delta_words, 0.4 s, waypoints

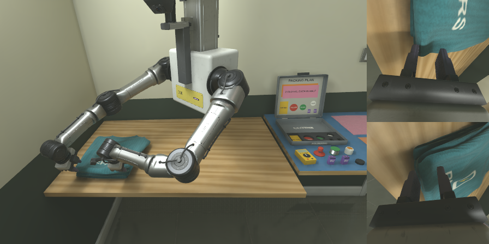R -558 628 817, 4 86 50, 6 -50 86, 34. L -322 628 800, 4 86 50, 6 -50 86, 34. Base. Camera 1497, -3 46 89, 100 6 0

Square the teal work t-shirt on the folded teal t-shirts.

R up 45 near 3 tipnear 7 open 10 L right 3 up 46 near 4 tipnear 7 open 11
